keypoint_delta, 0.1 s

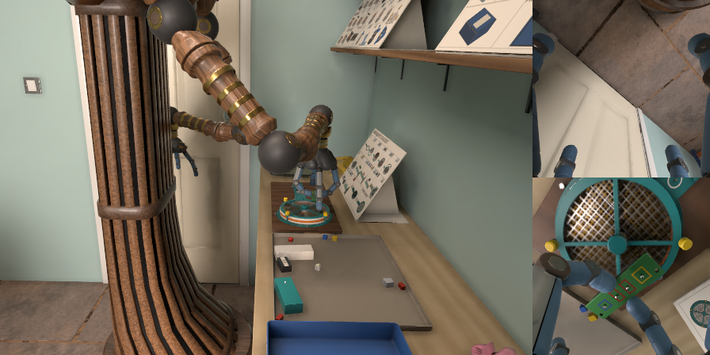R 187 513 1356, -1 100 -4, 100 1 -3, 25, tips 0 -22 163, 136 0 165, 0 23 163, -135 0 167. L -441 611 1897, 0 100 0, -1 0 -100, 195, tips 0 110 179, 110 0 179, 0 -110 179, -110 0 179. Base. Camera 611, 1 31 95, 100 -2 0

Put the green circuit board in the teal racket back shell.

R491500551507500500498499501t500502499i501500500m500498499r495500496 L500500500500500500500500500 B500500500
